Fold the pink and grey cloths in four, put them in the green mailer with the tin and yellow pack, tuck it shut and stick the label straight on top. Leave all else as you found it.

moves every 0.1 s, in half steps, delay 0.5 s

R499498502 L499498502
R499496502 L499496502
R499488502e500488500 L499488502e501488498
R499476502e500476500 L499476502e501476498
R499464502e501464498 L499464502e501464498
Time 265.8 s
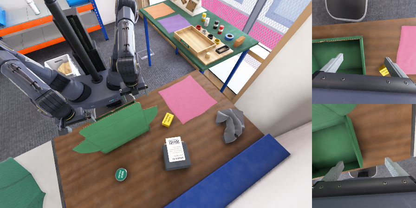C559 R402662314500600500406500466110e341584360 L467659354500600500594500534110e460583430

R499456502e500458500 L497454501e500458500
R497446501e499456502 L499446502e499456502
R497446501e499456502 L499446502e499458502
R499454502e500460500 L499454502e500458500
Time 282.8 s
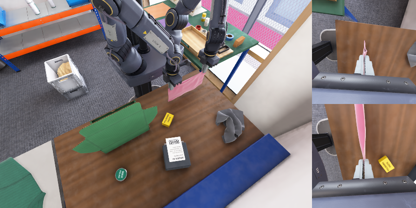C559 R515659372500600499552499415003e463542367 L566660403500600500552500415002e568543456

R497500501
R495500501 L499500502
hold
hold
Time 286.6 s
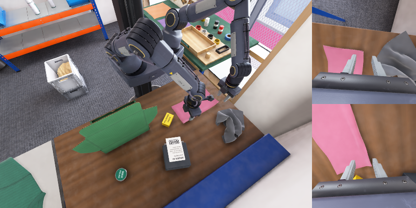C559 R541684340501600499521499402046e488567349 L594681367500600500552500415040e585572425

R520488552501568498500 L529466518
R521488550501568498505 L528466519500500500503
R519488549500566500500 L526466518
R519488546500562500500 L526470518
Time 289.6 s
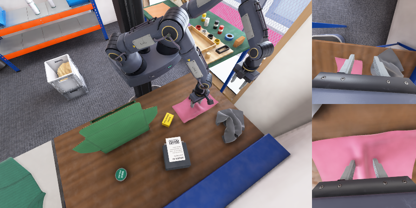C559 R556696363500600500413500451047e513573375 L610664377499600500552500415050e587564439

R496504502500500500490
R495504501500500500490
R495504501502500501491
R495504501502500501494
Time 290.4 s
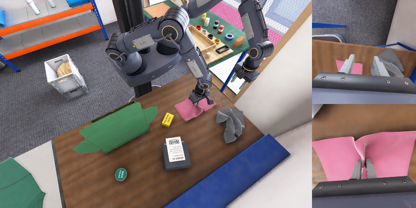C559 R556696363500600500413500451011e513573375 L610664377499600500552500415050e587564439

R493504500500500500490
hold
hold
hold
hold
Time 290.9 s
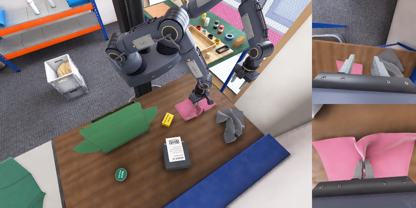C559 R556696363501600500413501451005e513573375 L610664377499600500552500415050e587564439

R493474503
R492444505
R494428506
R494432506
R496458502
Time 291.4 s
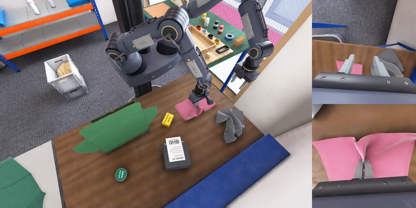C559 R556696363501600500413501451003e512572374 L610664377499600500552500415050e587564439

R497484501
R497498501
hold
hold
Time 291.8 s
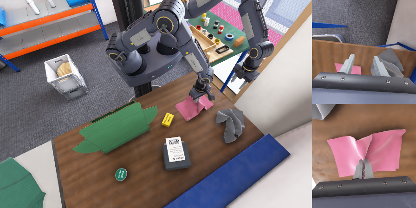C559 R555684364501600500413501451003e507563377 L610664377499600500552500415050e587564440

R477462512
R459430522
R450426524500498500500
R446440523
R444450522
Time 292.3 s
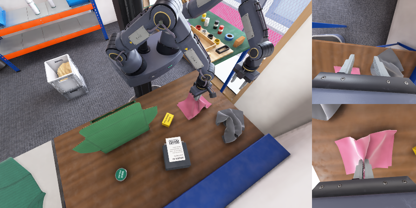C559 R555682364501600500413501451003e506562377 L610664376499600500552500415050e587564440

R442452523
R439450524
R442454523
R463472515
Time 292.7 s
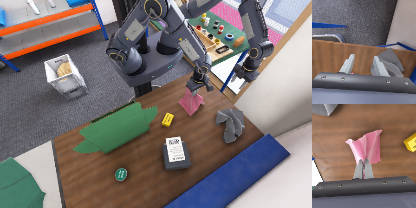C559 R547669368501600500413501450003e494550381 L610664377499600500552500415050e587564440

R487492506
R497500501
hold
R497498501500498500500
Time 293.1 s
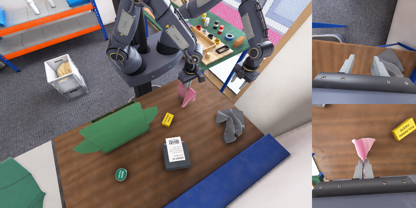C559 R534659373501600500413501450003e480541384 L610664377499600500552500415050e587564439

hold
hold
hold
R458502481
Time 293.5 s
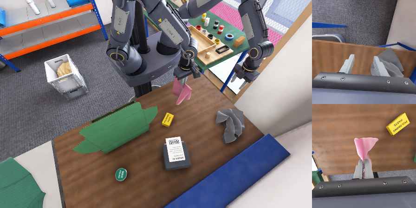C559 R532657374500600500413500450003e479540384 L610664376499600500552500415050e587564439

R418506462
R401506451
R401506451
R398506452
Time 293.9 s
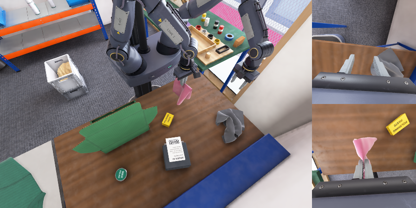C559 R532657374500600500414500450003e479540384 L610664376500600500552500415050e587564439

R400508453
R404510451
R405514449
R407518446
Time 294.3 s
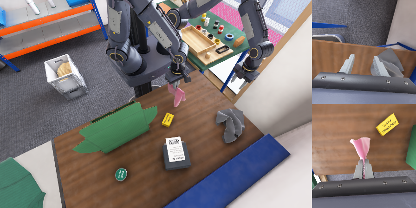C559 R516658366500600500414501450003e467538379 L610664376499600500552500415050e587564439

R409520445
R409524445
R413528447
R417532447
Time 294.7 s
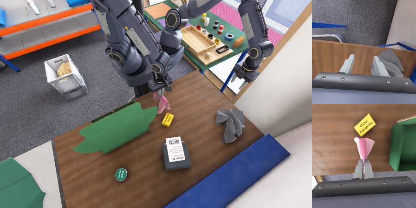C559 R498660357501600501414501450003e456537376 L610664376499600500552500415050e587564439

R428534454
R433538457
R438540460
R440546464
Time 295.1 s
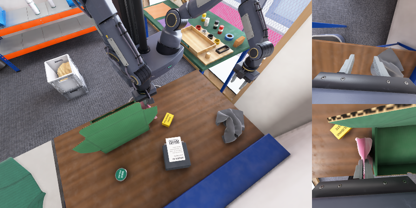C559 R476665344500600501414501450003e447539369 L610664376500600500552500415050e587564439

R444550468
R448552471
R450550474
R453548476
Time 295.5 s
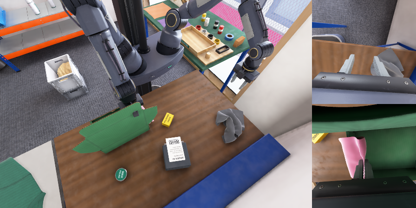C559 R463672334500600501414501450003e445542363 L610664376500600500552500415050e587564439

R458542477498500499517
R470526484
R482506491500500500537
R489498495
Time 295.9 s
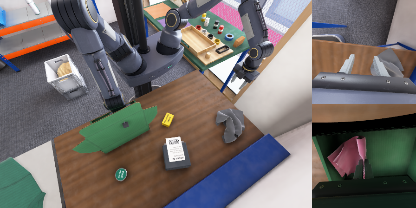C559 R450683327500600501414500450003e442550352 L610664376500600500552500415050e587564439

R490498497
hold
hold
R499498502
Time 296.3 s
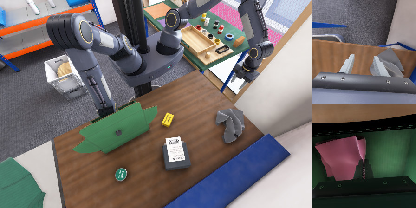C559 R442692322501600500414501449003e436558344 L610664376500600500552500415050e587564439

hold
hold
hold
hold
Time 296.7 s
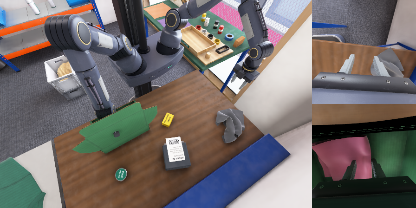C559 R440692321500600501414501450040e435558344 L610664376500600500552500415050e587564439

hold
R502498501
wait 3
R494476499
R490448497
R493422500
R501408505
R514404511
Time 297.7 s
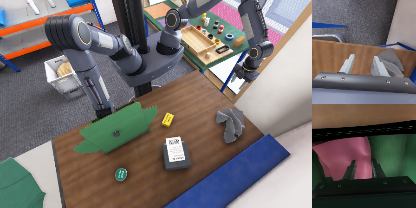C559 R440691321500600501414501450040e436558344 L610664376500600500552500415050e587564439

R526416518500496500500
R547440534500488500500
R570468547500480500500
R583482555500476500500
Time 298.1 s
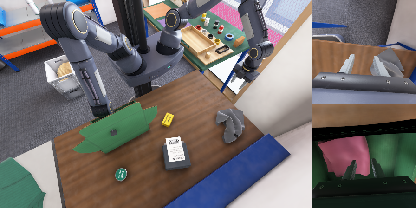C559 R439679320500600500414501449040e433548356 L610664376500600500552500415050e587564439

R587488557500476500500
R589490558500476500500
R590490560500476500500
R591490558501476498500
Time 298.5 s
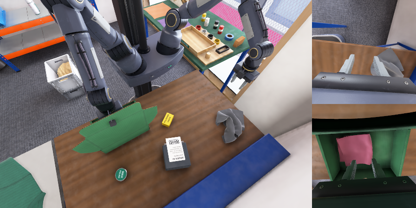C559 R445665324501600500416500446040e432542367 L610664376500600500552500415050e587564439

R591490555501474498500
R593492552503470499500
R595496544500468500500
R598500536500466500500
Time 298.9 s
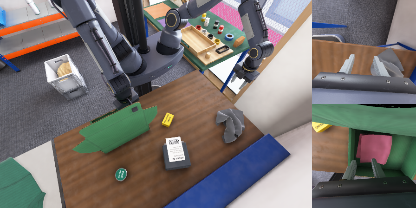C559 R463662336500600500427500432040e434539371 L610664376500600500552500415050e587564439

R599502530501462498500
R602504525501460498500
R605506519501458498500 L498500499
R601508510501460498500 L501502494
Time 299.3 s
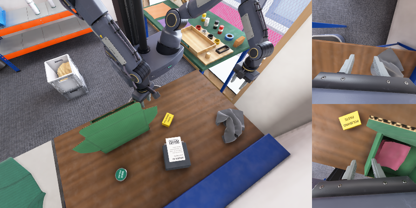C559 R482660347500600500441500419040e441539370 L610664376500600500552500415050e587564439

R601510503499460497500 L503504488
R597514491498464499500 L506508483
R599516483500468500503 L508510475
R598518473501470498500 L512514465
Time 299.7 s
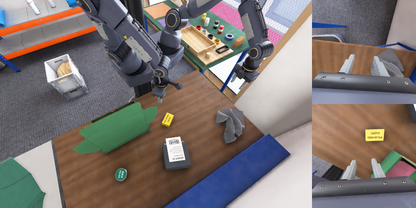C559 R504660354500600500466500406040e456541366 L610664376500600500552500415050e587564439

R593520466499472497505 L512516461500502500500
R593522463499474497500 L513518459
R596522462498474499506 L513518459
R593522463498474499500 L513518459
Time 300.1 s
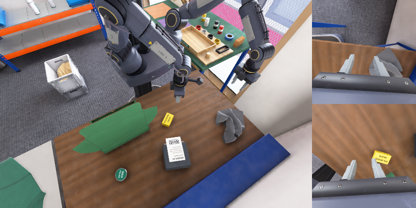C559 R529663354500600500497500400040e476551359 L611666373499600500552500415050e588567436

R593520463498472499500 L513516459
R594522461501472498500 L513516459499502497500
R594522461499474497504 L515518460
R586520466498476499500 L513516463
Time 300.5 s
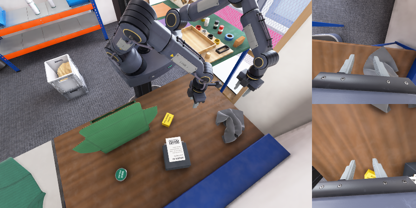C559 R550668347500600501518501402046e489564354 L615670365499600500551500414050e590575428

R581516470498478499500 L510514464
R557512476498484499500 L508508475
R526506488499492497500 L503504488
hold
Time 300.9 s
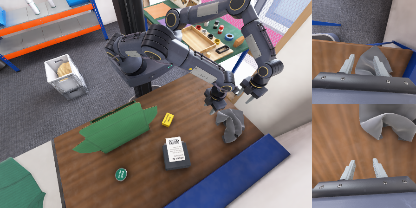C559 R570673339500600501537501407050e503581352 L618674356500600500551500414050e590584421

hold
hold
hold
hold
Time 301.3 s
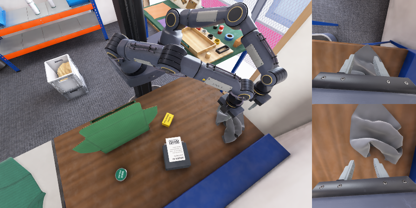C559 R584676333499600501549501413050e513596356 L621677349500600500551500414050e589590416

R496496500
hold
hold
hold
R490540497 L496536495500502500500
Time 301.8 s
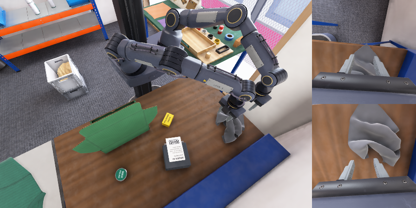C559 R585677333500600501550500413050e513597356 L621677349500600500551500414050e589590416

R486578492497500501500 L494574491
R488588493499500502500 L495586492
R493572496 L497570498500500500500
R496548500 L497548501
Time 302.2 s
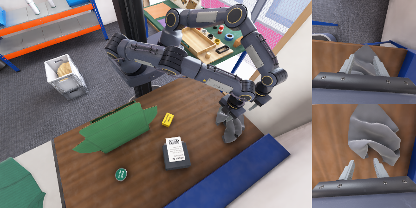C559 R585676333500600501550500413050e513596356 L621677349500600500551500414050e589590416

R496532502 L496532502
R497514501 L499514502
R497504501500500500460 L498506503500500500490
R497504501500500500460 L498506503500500500490
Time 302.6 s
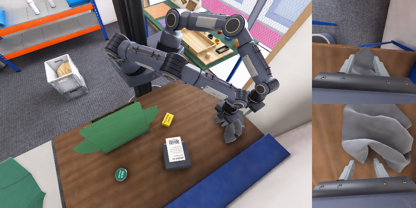C559 R584691331500600500550500413050e514603355 L620691347500600500550500413050e589599412

R497504501500500500460 L498506503500500500490
R497504501500500500460
R497504501500500500466 L497506501500500500490
L496506502500500500490
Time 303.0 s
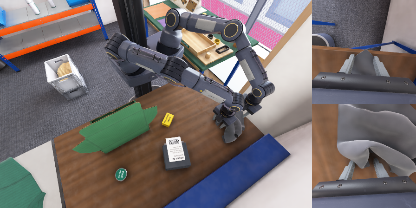C559 R584697331500600500550500413050e515608355 L620696347500600500550500413050e589603411

L496506502500500500490
L496506502501500498490
hold
L496506502500500500490
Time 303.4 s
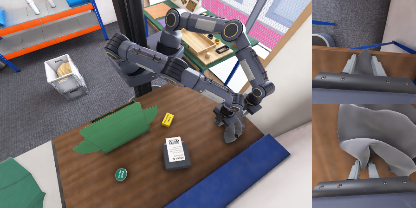C559 R584697331500600500550500413013e515609355 L620696347500600500550500413040e589604411

L497506501502500501490
L497506501502500501490
L496506502500500500490
L496506502500500500490
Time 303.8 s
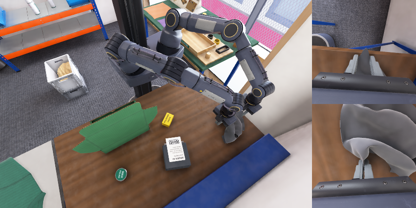C559 R584697331500600500550500413003e515609355 L620696347500600500550500413031e589604411

hold
L496506502500500500494
L496506502500500500494
hold
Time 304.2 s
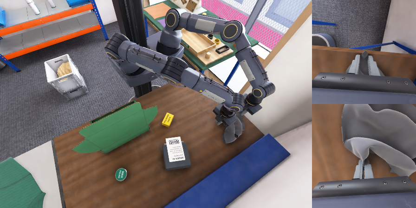C559 R584697331500600500550500413003e515609355 L620696347500600500550500413021e589604411

hold
hold
hold
hold
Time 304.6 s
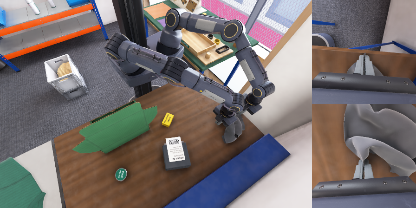C559 R584697331500600500550500413003e515609355 L620696347500600499550500414003e589604411

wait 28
R496496502 L495500504
R495462504 L494466506
R494422506 L493426508
R493396508 L491396506
R488398509500502500500 L489398507500498500500
R480404502500506500500e472438492 L482404506500494500500
R468412495500512500500 L475410503500488500500
R454416486500518500500 L463414499502482501500
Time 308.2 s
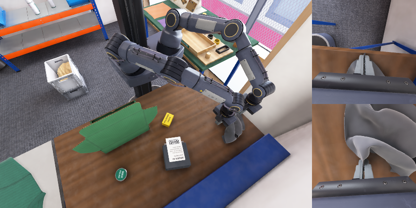C559 R583692331500600500550500413003e513602355 L620692348499600500550500414003e589598413

R445420483500522500500 L455420496502478501500e481458507
R440424480502524501500 L454424495500476500500
R440422480502526501500 L451422496500476500500
R437422480500526500500 L451422496500474500500
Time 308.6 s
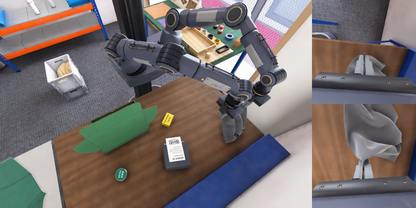C559 R581671332500600499547499412003e507587353 L618671349500600499553500415003e587584417

R437422480500526500500 L451422496500474500500
R438422479500526500500 L451422496502474501500
R440424480502526501500 L451424496502476501500
R440424480502524501500 L453424497500476500500
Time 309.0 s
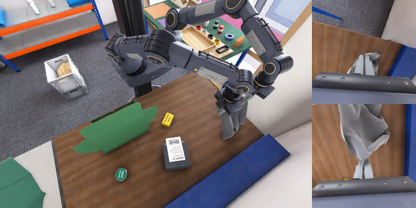C559 R570655328500600500532500405003e496572351 L609655348500600499566500425003e582573419

R443430482499522502500 L457430497500476500500
R464454490499516502500 L472456500500484500500
R486484496 L490484501
hold
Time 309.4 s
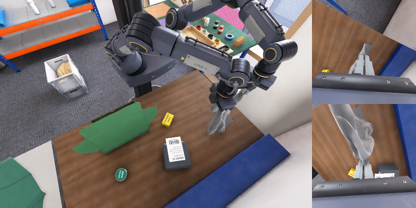C559 R558640324501600499516499401003e486563352 L600640347500600500578500437003e577566421

hold
hold
hold
R488526523 L495528527
